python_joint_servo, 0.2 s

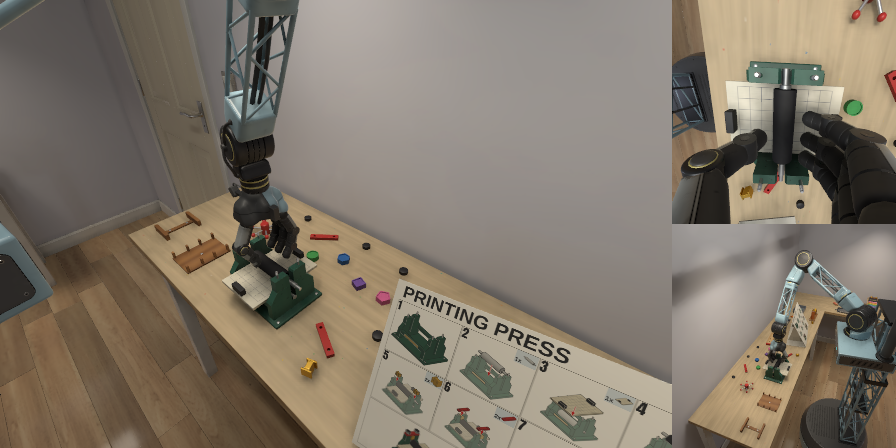R joints 34 59 38 125 94 -31 -99, 555 1 134, 0 1 -100, 99 -14 0, 44, tips 0 -35 176, 30 32 178, 0 32 178, -30 32 178. Torso joints 750. Base. Camera 148 -519 640, 66 50 -56, 58 -81 -3
arm.servo_j([0.590, 1.022, 0.661, 2.186, 1.645, -0.540, -1.720])
arm.gripper.move(0.044)
arm.move_thumb(0.000, -0.035, 0.176)
arm.move_index(0.030, 0.032, 0.178)
arm.move_middle(0.000, 0.032, 0.178)
arm.move_ring(-0.030, 0.032, 0.178)
torso.move(0.750)
base.move(0.000, 0.000, 0.000)

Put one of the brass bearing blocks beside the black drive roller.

arm.servo_j([0.629, 0.956, 0.720, 2.210, 1.759, -0.567, -1.810])
arm.gripper.move(0.045)
arm.move_thumb(0.000, -0.036, 0.176)
arm.move_middle(0.000, 0.033, 0.178)
arm.move_ring(-0.030, 0.033, 0.178)
